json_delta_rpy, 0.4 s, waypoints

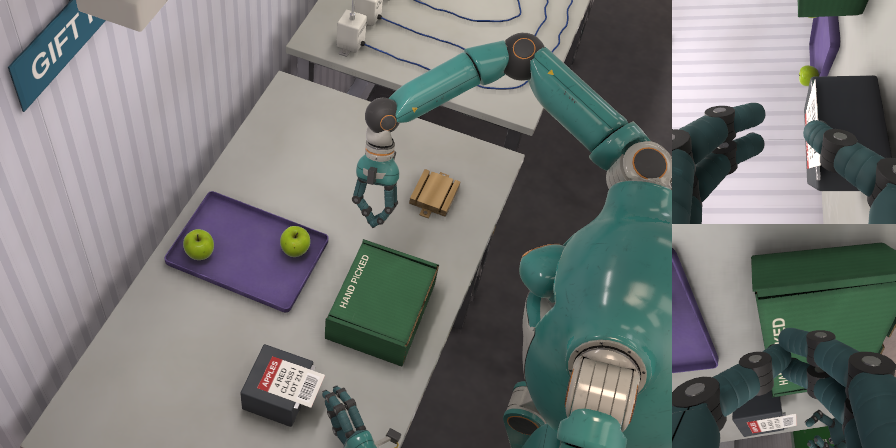R 510 -111 173, -11 38 -92, -99 1 12, 0, tips 0 -4 144, 12 5 146, -12 5 146. L 452 284 103, 75 -66 2, 7 4 -100, 26, tips 0 22 145, 12 -20 146, -12 -21 147. Base. Camera 216 1061 1763, 18 -57 -80, -94 -35 4

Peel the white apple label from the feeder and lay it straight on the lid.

{"right": {"position": {"x": 0.3, "y": 0.2, "z": -0.3}, "thumb": {"thumb_x": 0.0, "thumb_y": 0.7, "thumb_z": -0.2}, "index": {"index_x": 0.0, "index_y": -2.0, "index_z": -1.0}, "middle": {"middle_x": 0.0, "middle_y": -2.0, "middle_z": -1.0}}, "left": {"position": {"x": 0.6, "y": 0.4, "z": -10.9}, "rotation": {"roll": -2.6, "pitch": 4.0, "yaw": 3.3}, "grip": 0.21, "thumb": {"thumb_x": 0.0, "thumb_y": 0.3, "thumb_z": 0.1}, "index": {"index_x": 0.0, "index_y": -0.3, "index_z": 0.1}, "middle": {"middle_x": 0.0, "middle_y": -0.1, "middle_z": -0.1}}}
